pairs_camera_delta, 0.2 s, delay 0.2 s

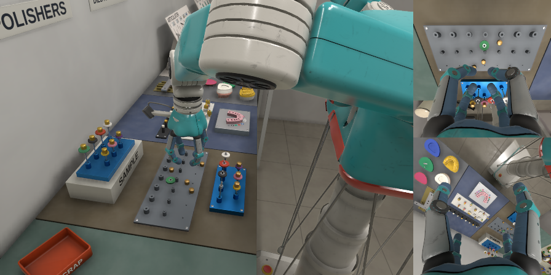R 168 -346 831, -4 84 55, -26 52 -81, 126, tips 0 -73 123, 72 0 123, 0 72 123, -72 0 123. L -45 44 648, -5 83 55, -59 -47 66, 32, tips 0 23 123, 23 0 123, 0 -23 123, -23 0 123. Camera 1341, 4 -84 -55

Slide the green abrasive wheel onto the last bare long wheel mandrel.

R: position x=+0 y=+0 z=+0 rotation rx=+0.0 ry=+0.1 rz=+0.0 | L: position x=-44 y=+30 z=+35 rotation rx=+0.0 ry=-0.1 rz=+0.2 grip=+1 thumb thumb_x=+0 thumb_y=+0 thumb_z=+0 index index_x=+0 index_y=+0 index_z=+0 middle middle_x=+0 middle_y=+0 middle_z=+0 ring ring_x=+0 ring_y=+0 ring_z=+0
